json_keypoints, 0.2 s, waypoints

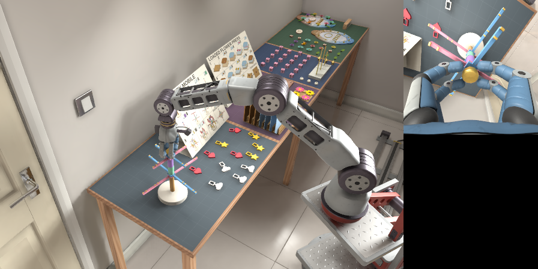R 791 -466 1035, 0 0 -100, 57 82 0, 21, tips 19 -19 130, 18 19 130, -18 19 131, -18 -19 131. Base. Camera 1164 559 2047, -34 -68 -64, -89 45 0
{"arm": {"points": [791.0, -465.3, 1154.7, 779.5, -482.4, 1034.7, 803.2, -448.6, 1034.7], "thumb": [18.7, -18.6, 130.4], "index": [18.4, 18.7, 130.5], "middle": [-18.4, 18.6, 130.6], "ring": [-18.4, -18.9, 130.6]}, "base": [0.0, 0.0, 0.000]}

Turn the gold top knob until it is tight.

{"arm": {"points": [791.0, -465.6, 1154.5, 789.4, -486.1, 1034.5, 793.1, -445.0, 1034.5], "thumb": [18.7, -19.0, 130.0], "index": [18.4, 19.1, 130.3], "middle": [-18.4, 18.3, 130.7], "ring": [-18.4, -18.8, 130.6]}, "base": [-0.1, 0.1, 0.000]}
